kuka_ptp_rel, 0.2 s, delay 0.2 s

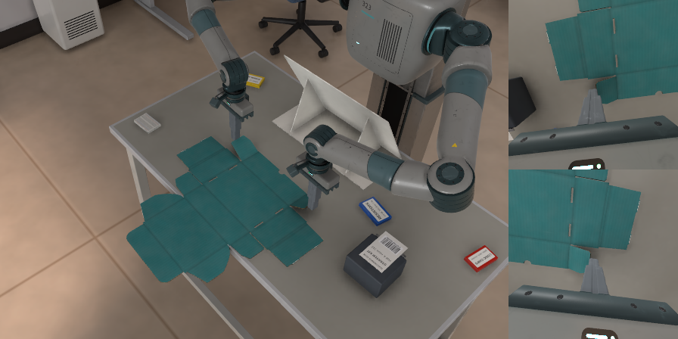R joints 82 47 -105 120 -106 76 -102, 493 -225 53, 0 -1 -100, -3 -100 1, 0. L joints 77 36 -97 117 -107 82 -99, 503 147 53, 0 1 -100, -3 -100 -1, 0. Torso joints 766. Base. Camera 1270 760 1285, -44 -50 -75, -76 65 1

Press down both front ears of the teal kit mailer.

R: PTP_REL {A1 0.11, A2 1.49, A3 -0.43, A4 0.04, A5 0.04, A6 -1.22, A7 -1.51}
L: PTP_REL {A1 -0.14, A2 1.30, A3 0.07, A4 0.15, A5 0.12, A6 -0.70, A7 -1.13}
